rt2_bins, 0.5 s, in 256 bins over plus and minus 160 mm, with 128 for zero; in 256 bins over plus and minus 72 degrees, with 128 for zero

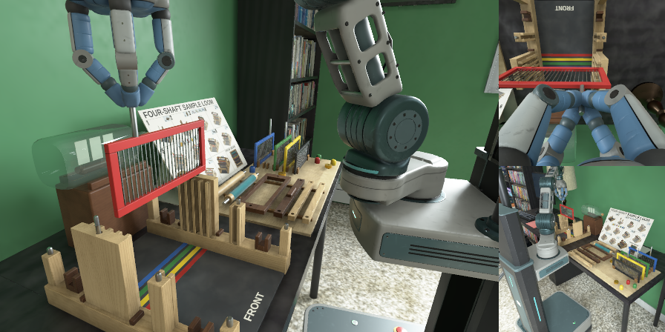R 509 349 351, 0 0 -100, 81 59 0, 0, tips 0 -9 156, 9 0 157, 0 10 157, -10 0 157. Base. Camera 268 678 388, 22 -92 -33, -97 -25 2

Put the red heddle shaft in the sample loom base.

0 128 129 120 128 128 128 255 128 128 128 128 128 128 128 128 127 128 128 128 128 128 128
